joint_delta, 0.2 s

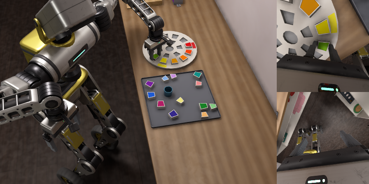R joints -4 113 34 127 -54 97 -132, 279 -291 292, 0 0 -100, 0 -100 0, 110. L joints 104 112 -122 132 -106 80 4, 228 412 30, 0 0 -100, -33 -95 0, 41. Torso joints 374. Base. Camera 779 -609 1172, -34 52 -78, 85 52 -3

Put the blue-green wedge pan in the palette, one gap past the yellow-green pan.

L501503510504506509499507 B500500500
